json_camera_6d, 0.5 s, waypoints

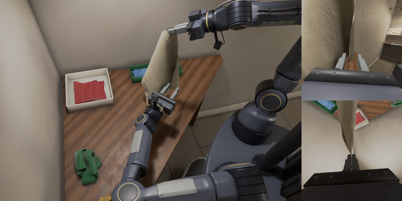R 78 -250 766, -85 3 53, -34 73 -59, 2. L 98 -55 958, 54 -68 50, 84 44 -31, 35. Base. Camera 889, 4 -62 -78
{"right": {"position": [0.078, -0.250, 0.766], "rotation": [0.406, 0.686, 0.604, -0.345, 0.727, -0.594], "gripper": 0.002}, "left": {"position": [0.098, -0.055, 0.958], "rotation": [0.010, -0.583, -0.813, 0.844, 0.440, -0.306], "gripper": 0.035}, "base": [0.000, 0.000, 0.000]}

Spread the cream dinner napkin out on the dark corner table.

{"right": {"position": [0.078, -0.250, 0.766], "rotation": [0.406, 0.685, 0.604, -0.344, 0.727, -0.594], "gripper": 0.003}, "left": {"position": [0.101, -0.058, 0.961], "rotation": [0.012, -0.584, -0.812, 0.845, 0.440, -0.304], "gripper": 0.025}, "base": [0.000, 0.000, 0.000]}
